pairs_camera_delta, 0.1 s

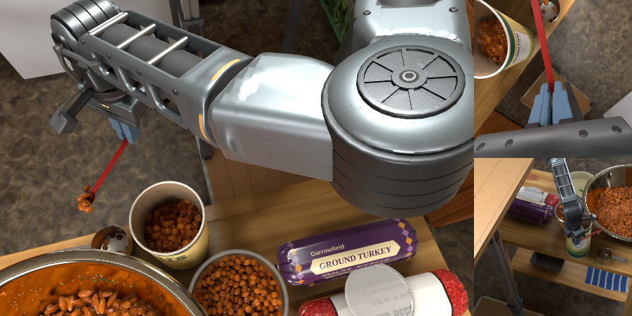R -191 -46 610, -7 47 88, -91 -40 14, 8. Camera 838, 3 -40 -92

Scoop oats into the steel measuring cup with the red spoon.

position x=-16 y=+21 z=+34 rotation rx=-0.4 ry=+0.2 rz=-0.1 grip=-2
